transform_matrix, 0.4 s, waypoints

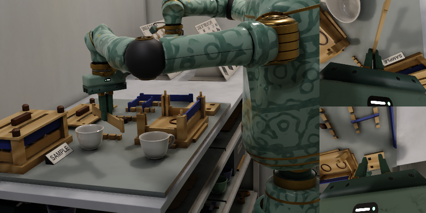R 395 -341 179, 0 0 -100, -17 -99 0, 32. L 528 139 132, 1 0 -100, 79 61 0, 5. Base. Camera 165 1401 500, 16 -95 -26, -99 -15 -5
right matrix: 0.986 -0.169 0.002 0.395 -0.169 -0.986 -0.002 -0.341 0.003 0.002 -1.000 0.179; gripper: 0.032
left matrix: -0.608 0.794 0.007 0.528 0.794 0.608 -0.002 0.139 -0.006 0.004 -1.000 0.132; gripper: 0.005
base: 0.000 0.000 0.000

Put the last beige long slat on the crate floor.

right matrix: 0.986 -0.169 0.003 0.395 -0.169 -0.986 -0.001 -0.341 0.003 0.001 -1.000 0.179
left matrix: -0.217 0.976 0.002 0.477 0.976 0.217 -0.008 0.024 -0.008 0.000 -1.000 0.163; gripper: 0.000
